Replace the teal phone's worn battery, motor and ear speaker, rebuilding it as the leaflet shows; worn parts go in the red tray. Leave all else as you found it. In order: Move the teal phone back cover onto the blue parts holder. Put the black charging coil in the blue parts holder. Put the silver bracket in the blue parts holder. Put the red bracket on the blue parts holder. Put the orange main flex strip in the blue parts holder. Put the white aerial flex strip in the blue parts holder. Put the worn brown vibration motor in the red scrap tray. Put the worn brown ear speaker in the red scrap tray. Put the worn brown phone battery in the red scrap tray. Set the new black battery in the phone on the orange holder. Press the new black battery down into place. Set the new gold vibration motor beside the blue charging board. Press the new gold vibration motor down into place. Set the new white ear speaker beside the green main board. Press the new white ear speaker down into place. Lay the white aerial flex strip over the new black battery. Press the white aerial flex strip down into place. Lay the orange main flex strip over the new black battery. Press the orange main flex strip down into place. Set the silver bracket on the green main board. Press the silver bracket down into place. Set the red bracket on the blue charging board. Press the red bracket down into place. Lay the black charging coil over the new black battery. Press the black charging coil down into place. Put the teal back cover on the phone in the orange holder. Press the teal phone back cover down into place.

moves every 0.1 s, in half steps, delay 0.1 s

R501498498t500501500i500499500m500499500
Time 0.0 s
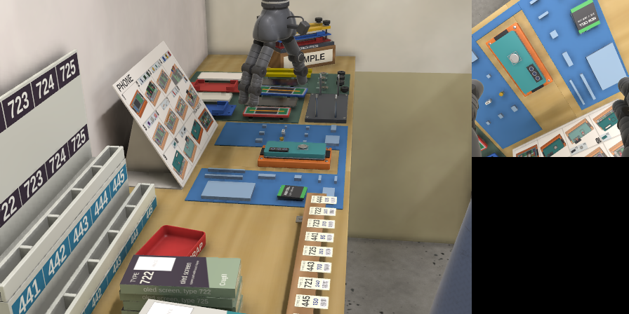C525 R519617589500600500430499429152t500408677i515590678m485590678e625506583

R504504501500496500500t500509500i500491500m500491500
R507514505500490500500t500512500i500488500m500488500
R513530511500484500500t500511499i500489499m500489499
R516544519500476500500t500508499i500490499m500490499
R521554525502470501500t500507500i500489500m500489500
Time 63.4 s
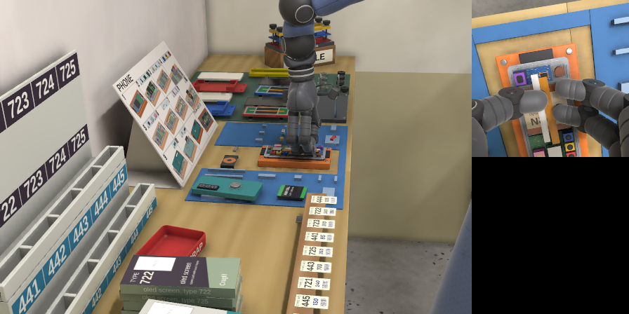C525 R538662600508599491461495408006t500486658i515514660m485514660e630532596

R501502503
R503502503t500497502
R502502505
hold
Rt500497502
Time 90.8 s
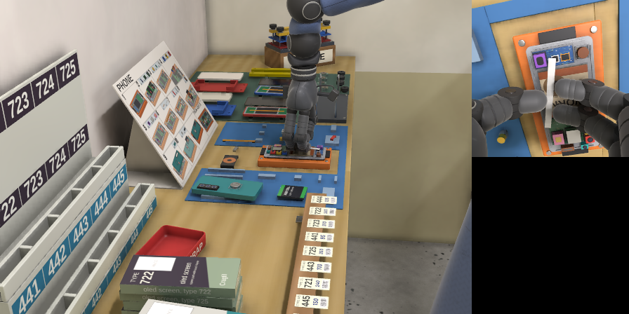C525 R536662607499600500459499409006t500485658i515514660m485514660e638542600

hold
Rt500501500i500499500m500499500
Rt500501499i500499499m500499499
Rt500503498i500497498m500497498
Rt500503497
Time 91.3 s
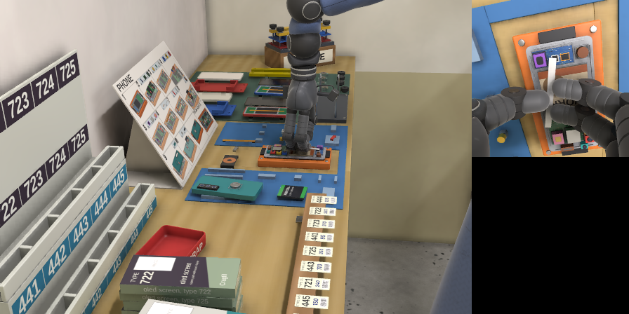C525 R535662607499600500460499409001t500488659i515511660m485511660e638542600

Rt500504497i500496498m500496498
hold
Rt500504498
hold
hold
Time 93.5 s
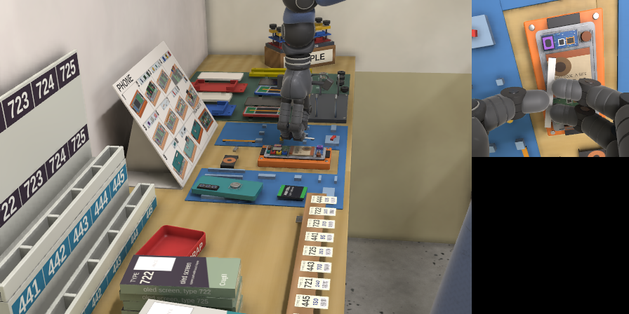C525 R529656614500600499463499407001t500487659i515511660m485511660e632538598

R431498570500488500500
R427496575502488501500
R427496575502486501500
R428496574502486501500e402512483
R427498575504486501500e395516478
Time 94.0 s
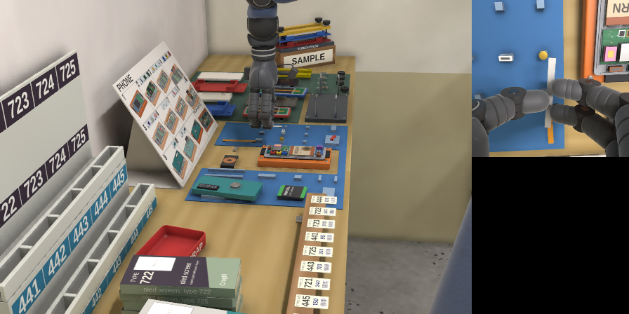C525 R510656635500600498475498403001t500487659i515511660m485511660e606540595

R435508566504488501500e401530480
R452530550504492501500e416542486
R469540533504494501500
R489538513
R498524499
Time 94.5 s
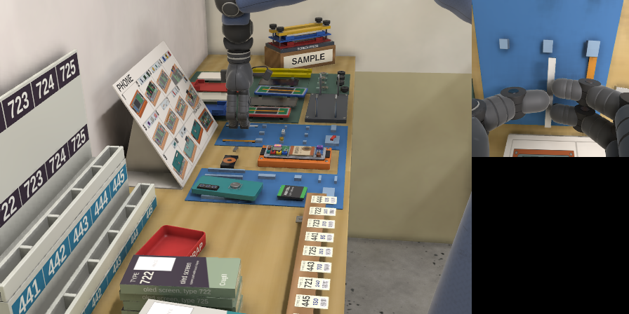C525 R498664648501600499482499402001t500487659i515511660m485510660e588547592

R501508498
hold
hold
R501500496
R503504497
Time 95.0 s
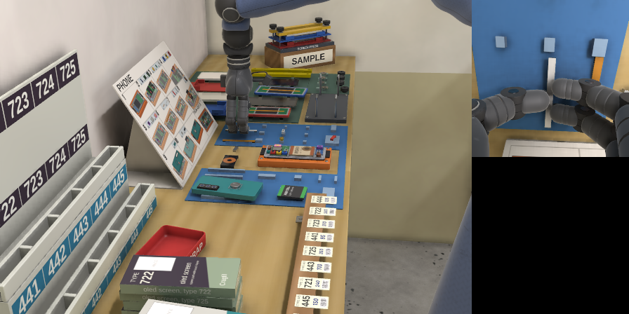C525 R498666648500600500482500402001t500487659i515511660m485510660e589548592

R503504497
R504504495
R502502494499498502500
R501502496
R501502496500500500500
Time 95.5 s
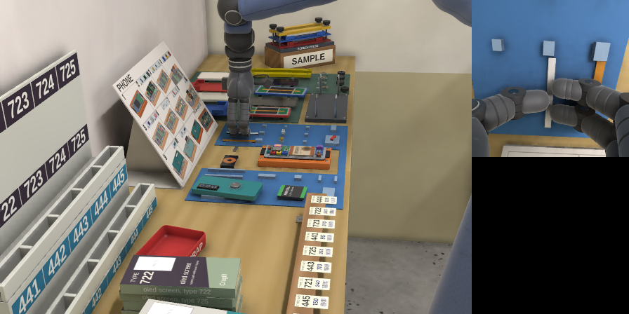C525 R499668648499600500483500401001t500487659i515511660m485510660e590549593

R501502496t500504498i500498499m500498499
Rt500501500i500499500m500499500
Rt500499500i500501500m500501500
R503498497t500498500i500502500m500502500
R505498498
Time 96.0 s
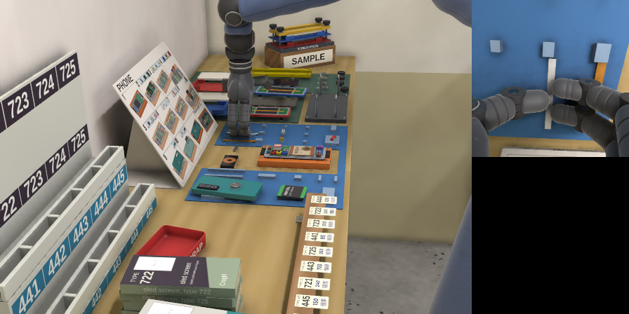C525 R499668647499600500483500402001t500487658i515511660m485511660e590550593

R508496496i500501500m500501500
R508496496
R506498496
R506498496
hold
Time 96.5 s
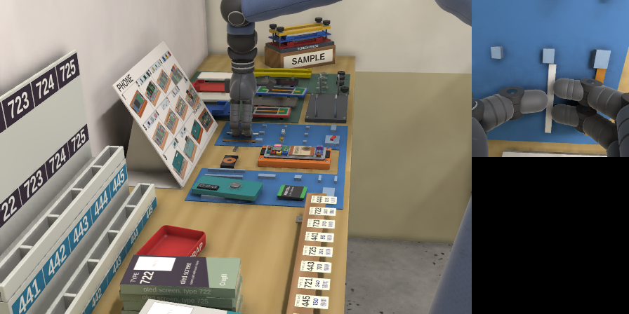C525 R501668647499600500483500402004t500486658i515512660m485512660e592549594

Rt500496500i500504500m500504500
Rt500495500
Rt500494500
Rt500496501
hold
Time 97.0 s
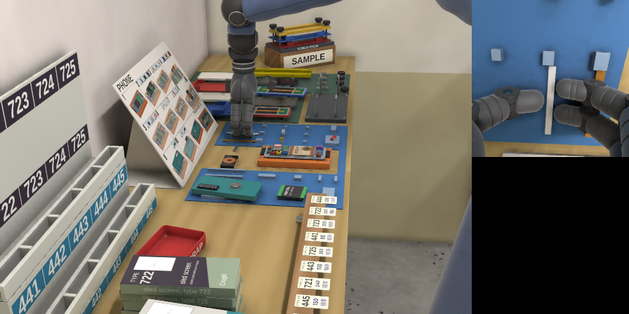C525 R501668647499600500483500402012t500481658i515515660m485515660e593549594

Ri500501500m500501500
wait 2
R501480498t500500501
R501460496
R509438488t500502500
R519430477500502500500t500504499i500498500m500498500e525460496
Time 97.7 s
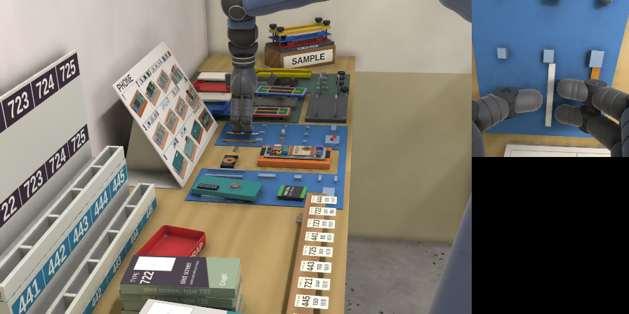C525 R502661646499600500483500402013t500480659i515516660m485516660e595545593

R539450453500504500500t500503499i500499500m500499500
R558478430501506498500i500499500m500499500
R566494424501506498500t500501500i500499500m500499500
R568496421501506498500t500499500i500501500m500500501e582492513
R568496421501506498500t500501500i500499500m500499500e578492510
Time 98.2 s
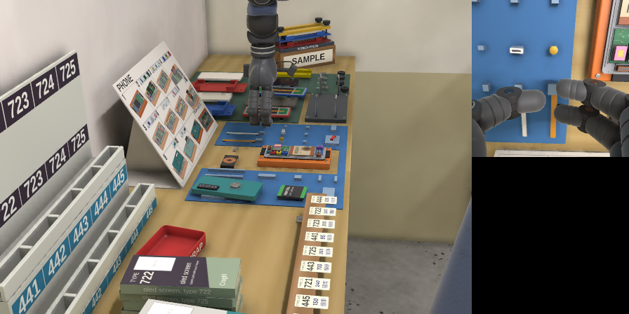C525 R517655629499600502477502403009t500483658i515515660m485515660e617537596

R567498418501506498500e574498508
R567498418500506500500e572504507
R568498421498506499500e568504506
R568498421499506497500
R565500422499506497500
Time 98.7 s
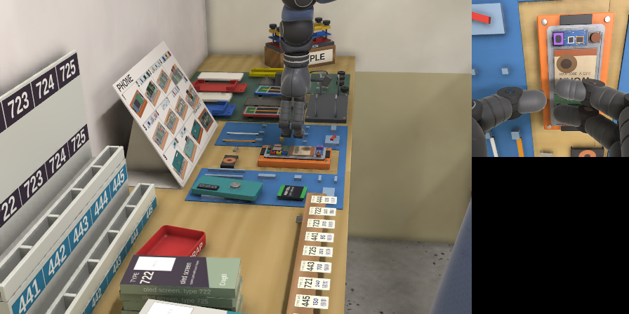C525 R535655607500600503472503404007t500484658i515514660m485514660e638536598

R558508430499506497500
R549516442501506498500e538512501
R528524464e518512503
R511524483e504516506
R502516494
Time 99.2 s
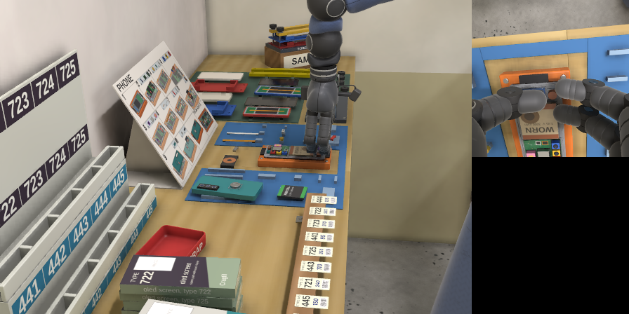C525 R546660594500600504468504405007t500484658i515514660m485514660e646539598

R501504498498500499500
hold
hold
R500504496
R498508495
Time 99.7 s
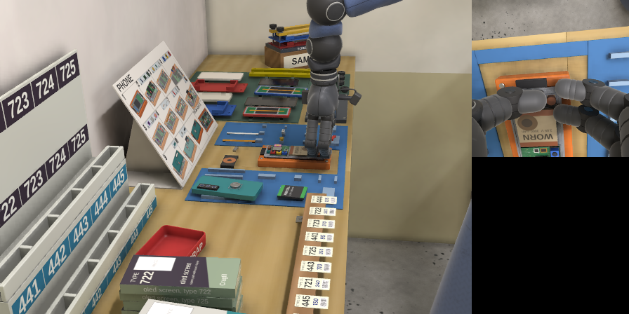C525 R546661594501600503468503405007t500484658i515514660m485514660e646540599

R500506496
hold
hold
hold
R499498497
R499500497
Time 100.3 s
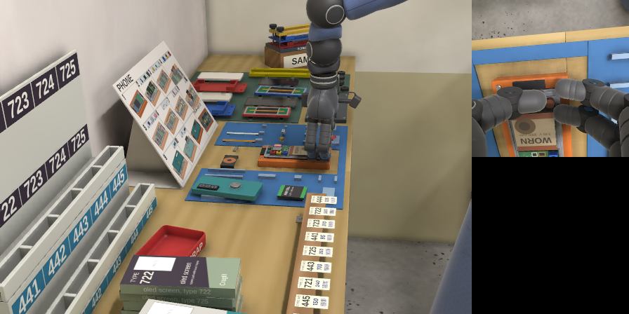C525 R546662594501600503468503405007t500484658i515514660m485514660e646540599

hold
R501498498t500504500i500496500m500496500
Rm500495500
Rt500504500i500496500m500495500
Rt500499500i500495501m500500499
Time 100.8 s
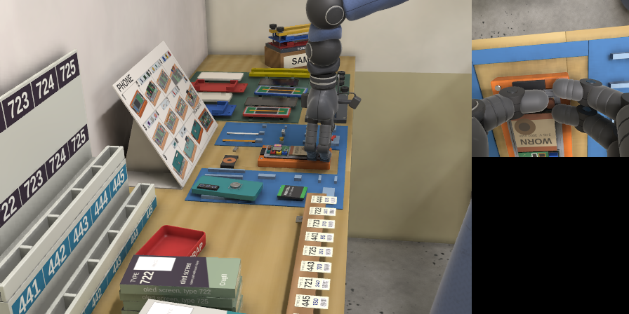C525 R546663594501600503468503405003t500486659i515511660m485512661e646540599

Rt500501499i500501500m500498499
Rt500503498i500500499m500497498
hold
Ri500499499m500496498
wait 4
R499494497
R499492497
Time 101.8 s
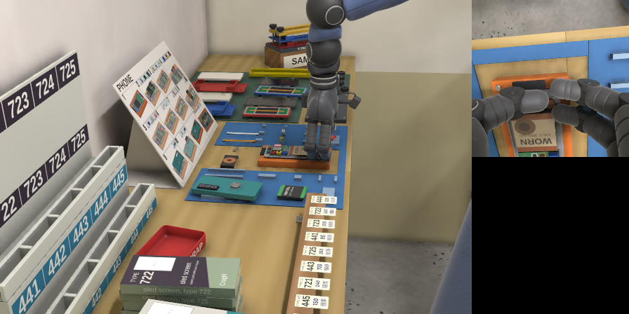C525 R546663594501600503468503405002t500486659i515509659m485513660e646540599

R501488498
R501488498
R499488497
R499488497
R501484498
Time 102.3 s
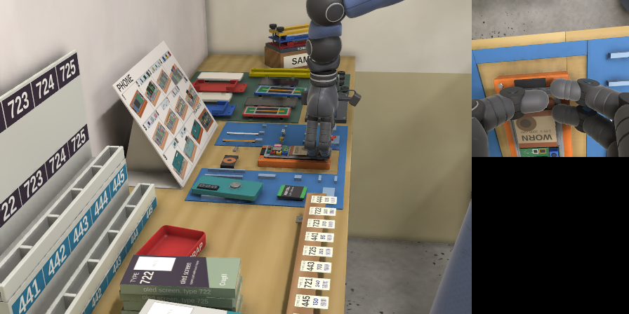C525 R546661594501600503468503405002t500486659i515509659m485513661e646539599

R501482496
hold
R499494497
hold
hold
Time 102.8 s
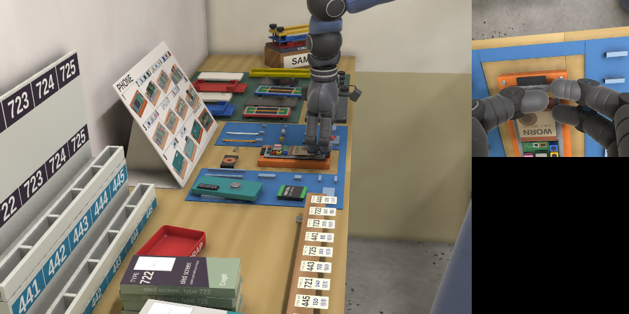C525 R546658594501600503468503405002t500486659i515509659m485513661e647539598

R498480495
R492464488e498484495
R472462466e477476494
R451472441e448480496
R434484426500502500500e429486497
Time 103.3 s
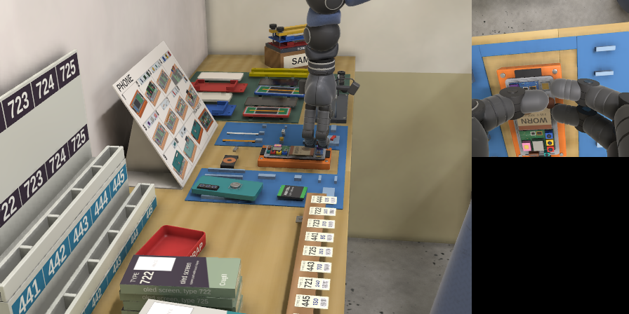C525 R542652589500600503468503405002t500486659i515509659m485513661e641534597

R427494422e419492495
R427498420498502499500e417492493
R428498418e415498492
R428496418497502501500e415498488
R426496417e414500485
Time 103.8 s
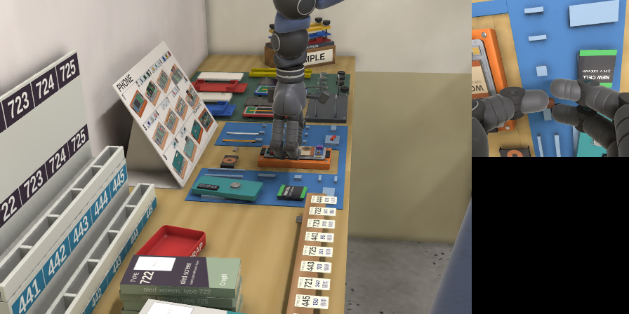C525 R522651568501600503466503406002t500486659i515509659m485513661e616530594

R426498417e413502483
R428498418499502502500e414502479
R428496418e415500475
R428496418497502501500e415502471
R428498418e416506469
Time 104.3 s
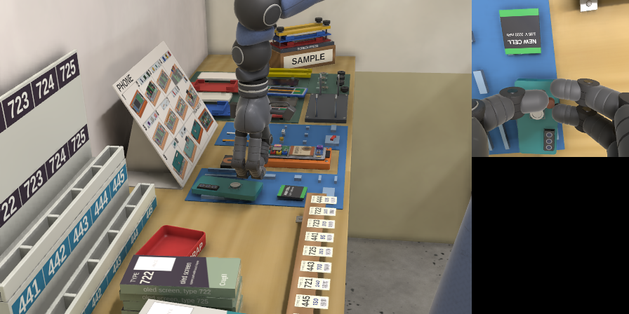C525 R501651546501600502465502406002t500486659i515509659m485513661e590529586

R426498417499502502500e416508467
R428498418e416508462
R428498418499502502500e417508459
R428498418e420508456
R428496418e422510452
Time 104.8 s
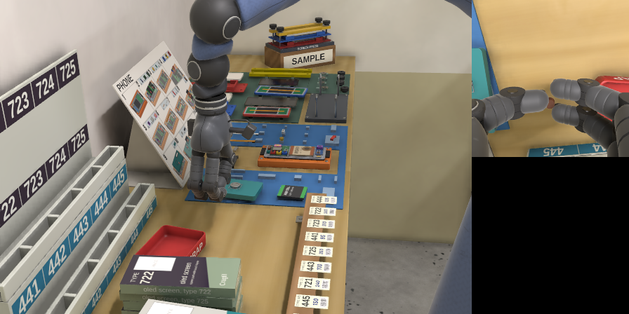C525 R481651524500600501463501407002t500486659i515509659m485513661e566530574

R427498420497502501500e424512451
R429500420e426512447
R439512428
R449524441499502502500
R470530465
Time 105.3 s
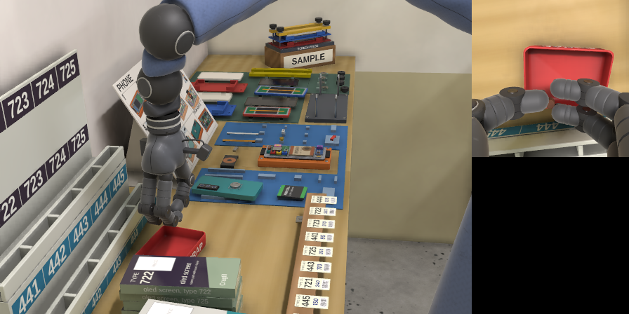C525 R462653504500600500462500408002t500486659i515509659m485513661e546534559

R490530486
R500518496
R501504498
hold
hold
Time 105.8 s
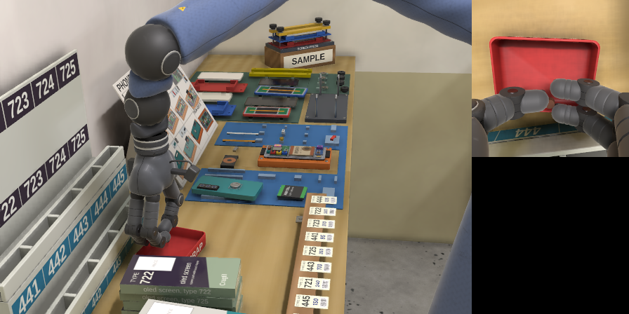C525 R459658501500600500461499408002t500486659i515509659m485513661e544537559

R507508505500498500500
R515516512
R515520512500498500500
R509520505
R504516500
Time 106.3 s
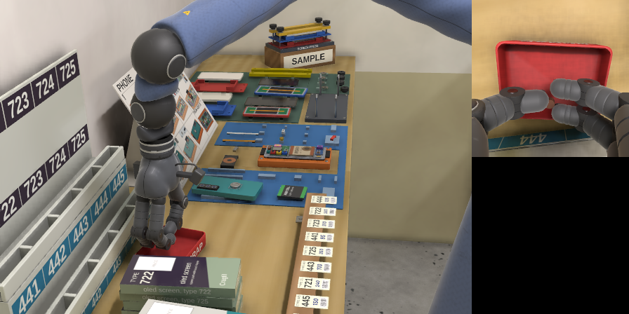C525 R462662503500600499463499407002t500486659i515509659m485513661e545540562

R501510498m500497499e496504499
Rt500501500m500499500
Rt500499500i500501500m500501500
Rt500497500i500503500m500502500
Rt500496500i500504500m500504500
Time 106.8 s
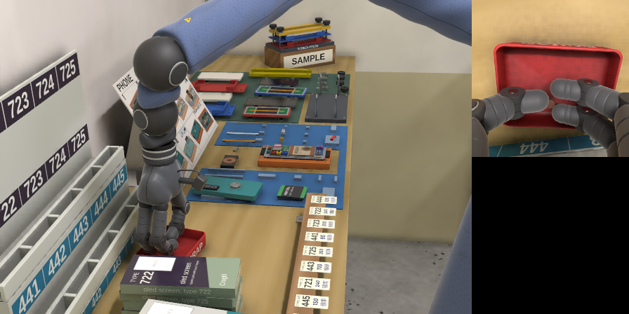C525 R462664504500600499463499407002t500486659i515509659m485513661e545540562

Ri500505501m500502500
Rt500499500
hold
hold
Rm500500499
hold
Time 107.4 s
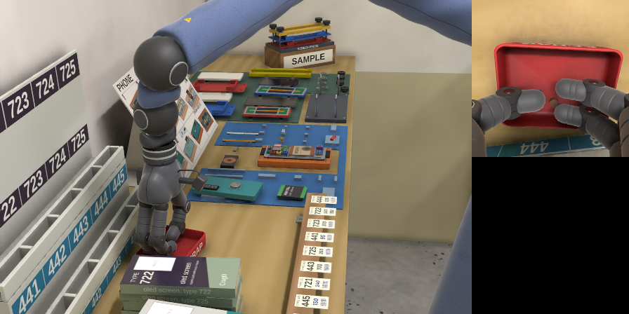C525 R462664504500600499463499407009t500483659i515515660m485515660e545540562

hold
R501480496
R503460499
R507440511
R514432526t500498499i500503500m500502500
R528452557499500497500e547472528
R540482583498500495500t500498500e557490542
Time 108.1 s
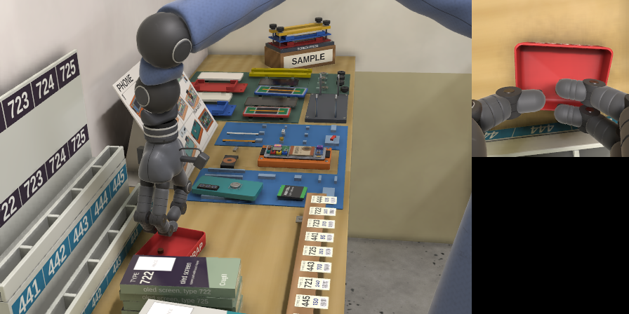C525 R464652508499600499463499407011t500482658i515516660m485516660e553532565

R546496596496500494500e563500549
R546500596496500494500e562504546
R546498596498500495500e561504544
R546498594498500495500e560504539
R544498593498500495500e555482525
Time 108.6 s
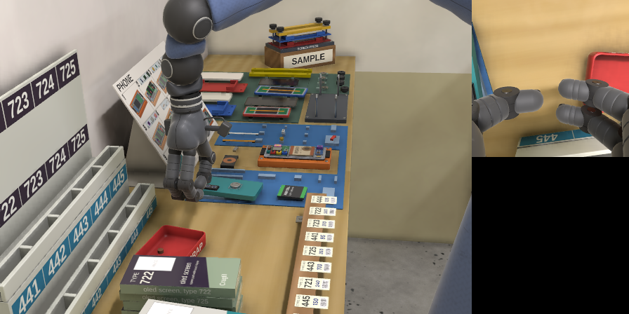C525 R477651535504600496463497407014t500481659i515518660m485517660e571532578

R544498593498500495500e550468514
R544494593e551480519
R546496596497500497500e549498523
R546498596498500495500e545502521
R546498596498500495500e540504519
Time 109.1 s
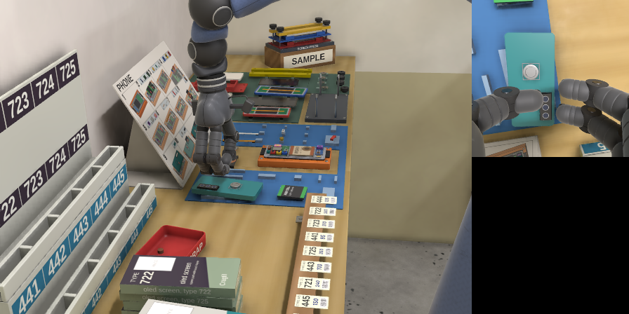C525 R490651562507599492463495407014t500481659i515518660m485517660e586527583

R544498593498500495500e536504518
R544496593498500495500e530508516
R545496591500500496500e527506512
R546498594500500496500e524502509
R545498591498500495500e516506508
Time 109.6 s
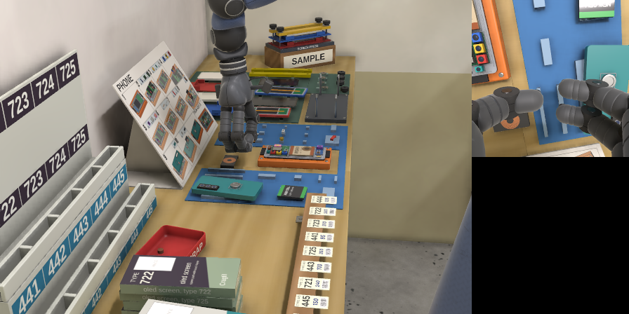C525 R503651588511599489463494407014t500481659i515518660m485517660e596527588

R543500591498502495500e510510508
R536518575e501520509
R529536555501500498500
R516540527501498498500
R502530507
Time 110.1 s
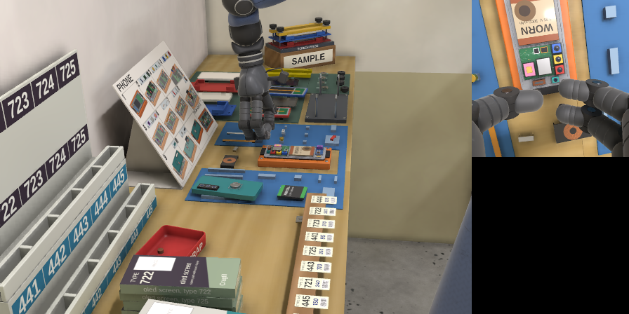C525 R513657609514598486462492408014t500481659i515518660m485517660e599532590

R500516496
hold
hold
hold
R500502500
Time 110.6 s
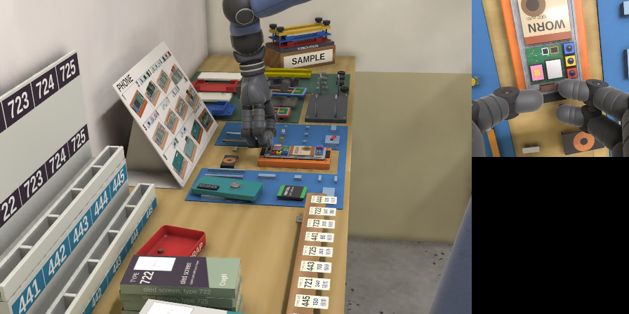C525 R513660609514598486462493408014t500481659i515518660m485517660e598533591

R500506500
R500506500
R500504500
hold
hold
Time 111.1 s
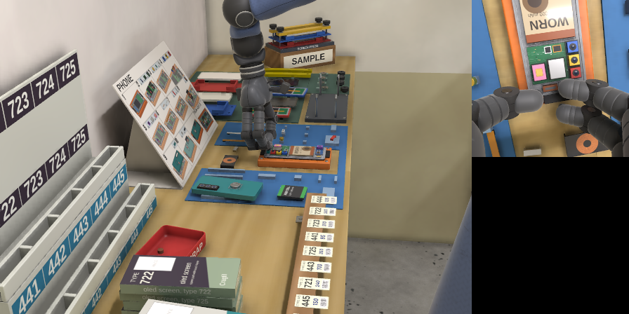C525 R513662610514598486462493408014t500481659i515518660m485517660e598534591

hold
R501498496
R503500497
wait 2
Rt500506500i500496501m500495500
hold
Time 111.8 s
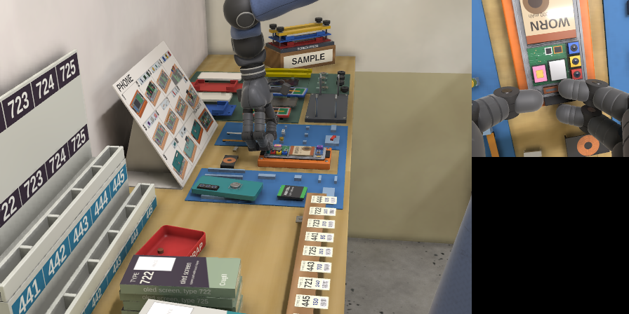C525 R514663610514598487462493408014t500481659i515517659m485517660e598535591

Ri500496500m500495500
Rt500499500i500500499m500495500
Rt500499499i500500499m500495500
Rm500495500
Rt500502499i500498500m500500499
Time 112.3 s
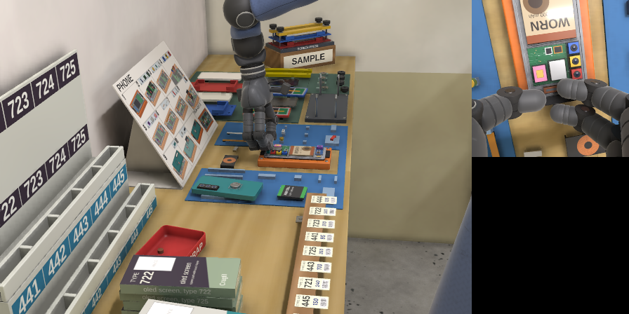C525 R514663610514598487462493408007t500483659i515516660m485509660e598535591

Rt500504498i500497499m500500499
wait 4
Ri500496499
hold
hold
R499494497
R499492497
R500488496
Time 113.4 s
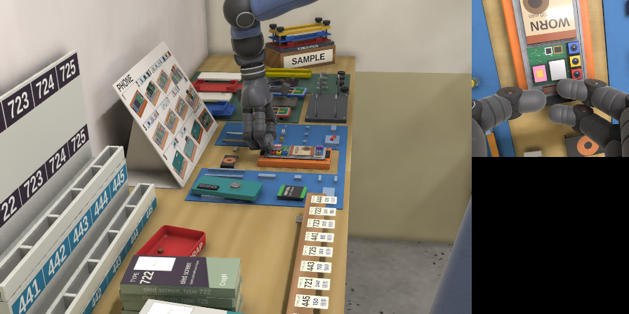C525 R514662610514598486462493408006t500484659i515516661m485509659e598534591

R500486496
R501486496t500504498
R501488498m500499500
R501486498501502498500i500499500
R499484497t500503502i500496501m500498501
